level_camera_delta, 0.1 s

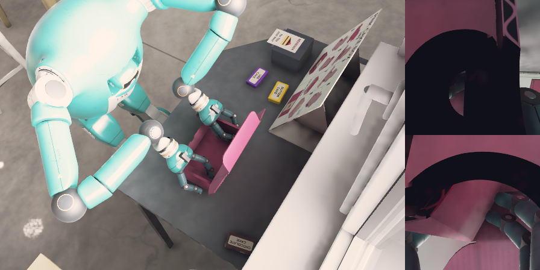R -121 1144 507, 58 73 -36, 54 -1 84, 44, tips 0 -34 146, 12 33 147, -12 23 147. L -15 1157 681, 67 63 -39, 52 -3 85, 4, tips 0 11 145, 12 -10 146, -12 -9 146. Base. Camera 1185, -9 86 51, 99 11 0

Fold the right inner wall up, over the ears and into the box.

R503505493490500490489t500507499i500495499m500496499 L500507501499500496496t500480489i500513494m500515493 B500500500
